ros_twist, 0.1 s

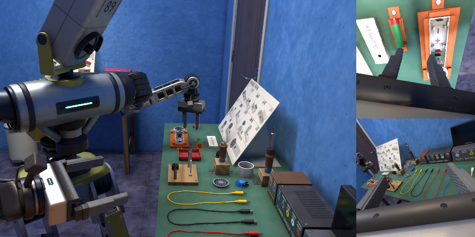R 386 -70 260, 12 99 -7, 97 -13 -19, 110. L -54 581 83, -2 5 -100, -87 -50 -1, 46. Base. Camera 855 -312 570, -70 63 -33, 66 75 2

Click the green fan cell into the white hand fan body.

right_twist: {linear: {x: 0.000, y: 0.000, z: 0.000}, angular: {x: 0.00, y: 0.00, z: 0.00}}
right_gripper: {position: 0.110}
left_twist: {linear: {x: 0.090, y: 0.024, z: -0.059}, angular: {x: -0.07, y: -0.05, z: 0.67}}
left_gripper: {position: 0.045}
cmd_vel: {linear: {x: 0.000, y: 0.000}, angular: {z: 0.00}}
